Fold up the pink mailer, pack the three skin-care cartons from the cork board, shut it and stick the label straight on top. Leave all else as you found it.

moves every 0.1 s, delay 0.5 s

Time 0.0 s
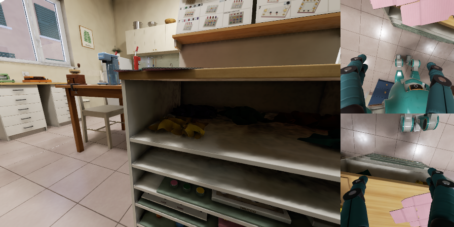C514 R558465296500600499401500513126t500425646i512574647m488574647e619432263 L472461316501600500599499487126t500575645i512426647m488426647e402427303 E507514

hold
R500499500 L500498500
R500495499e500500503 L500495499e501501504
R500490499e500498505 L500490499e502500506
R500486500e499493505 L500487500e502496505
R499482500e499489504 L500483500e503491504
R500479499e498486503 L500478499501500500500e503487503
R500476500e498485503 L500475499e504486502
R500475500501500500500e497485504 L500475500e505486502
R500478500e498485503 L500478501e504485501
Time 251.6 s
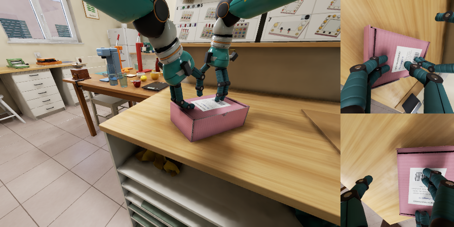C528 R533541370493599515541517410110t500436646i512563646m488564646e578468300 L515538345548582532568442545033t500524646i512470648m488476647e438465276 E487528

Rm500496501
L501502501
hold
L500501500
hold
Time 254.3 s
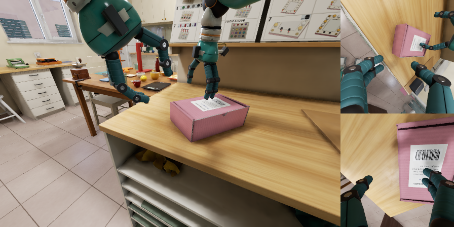C528 R521536364493599516541517410110t500436646i512563646m488563646e575464301 L489520319548582532568442545060t500539646i512462647m488462647e409437260 E487528

hold
hold
Rm500500501
hold
Ri500500501
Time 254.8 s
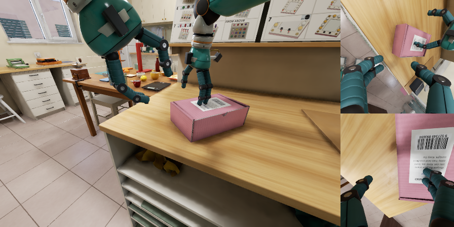C528 R517541362493599515541517410110t500436646i512563646m488563646e572467302 L489520319548582532568442545060t500539646i512462647m488462647e409437260 E487528

hold
L500499500
hold
hold
Ri500500499
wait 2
R500494500
R500484500t500495500i500504500m500504500
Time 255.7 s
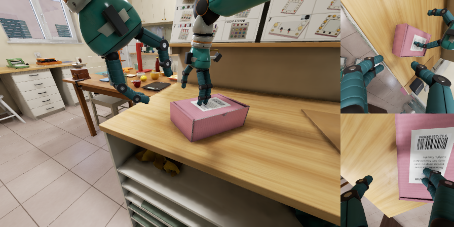C528 R517541362493599515541516410110t500436646i512563647m488563647e572467302 L489520318548582532568442545060t500539646i512462647m488462647e409437260 E487528

R501472500t500489500i500511501m500511500
R505468500
R518468501i500506500e514480494
R533470502i500501500
R542475503
R545481502
R547482503
R545483502 L499500500
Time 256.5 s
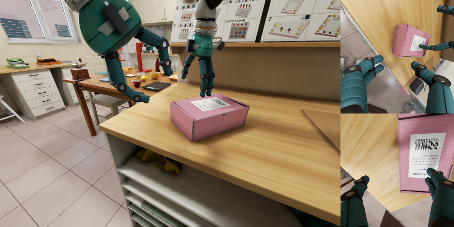C528 R518531362493599516541517410126t500427646i512573647m488573647e574461301 L489520319548582532568442545060t500539646i512462647m488462647e409436260 E487528

R537486502
R527490501
R514495501
hold
hold
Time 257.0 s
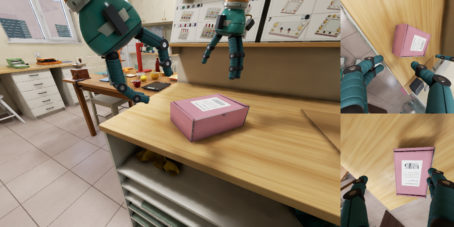C528 R539518363493598516541517410126t500425646i512574647m488574647e589454295 L489520319548582532568442545060t500539646i512462647m488462647e409437260 E487528

hold
hold
hold
hold
R500500499
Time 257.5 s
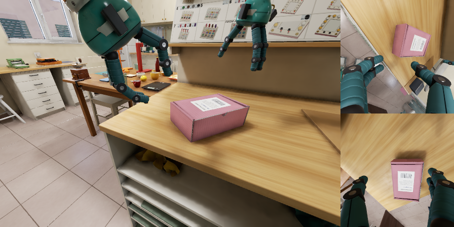C528 R551513364493598516541517410126t500425646i512574647m488574647e595453292 L489520319548582532568442545060t500539646i512462647m488462647e408437260 E487528

hold
R500500500
hold
hold
hold
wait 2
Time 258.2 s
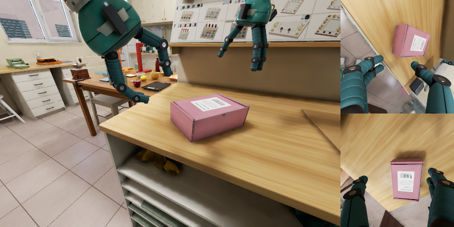C528 R551513364493598516541517410126t500425646i512574647m488574647e595453291 L489520319548582532568442545060t500539646i512462647m488462647e409437260 E487528

hold
hold
hold
hold
hold
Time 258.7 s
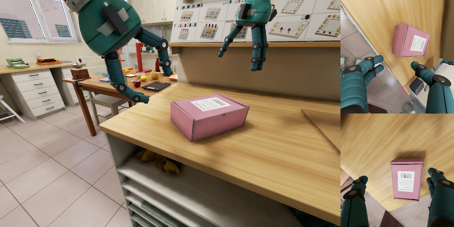C528 R551513364493598516541517410126t500425646i512574647m488574647e595453292 L489520319548582532568442545060t500539646i512462647m488462647e409437260 E487528

hold
hold
hold
hold
hold
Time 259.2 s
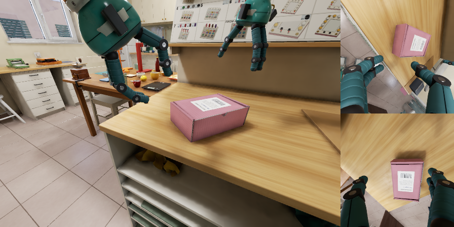C528 R551513364493598516541517410126t500425646i512574647m488574647e595453292 L489520319548582532568442545060t500539646i512462647m488462647e409437260 E487528

done
